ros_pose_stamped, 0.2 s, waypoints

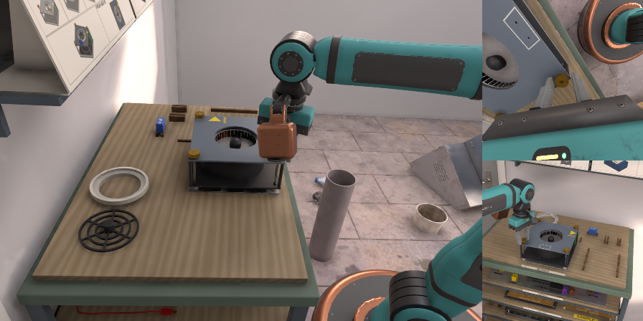R 466 -99 127, 0 0 -100, -96 27 0, 35. Camera 528 585 560, 3 -83 -56, -99 -8 7
pose: {position: {x: 0.4658, y: -0.0989, z: 0.1270}, orientation: {x: 0.604, y: -0.797, z: 0.002, w: 0.000}}
gripper: {position: 0.0346}

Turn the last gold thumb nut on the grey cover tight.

pose: {position: {x: 0.4664, y: -0.0993, z: 0.1264}, orientation: {x: 0.907, y: -0.422, z: 0.000, w: 0.000}}
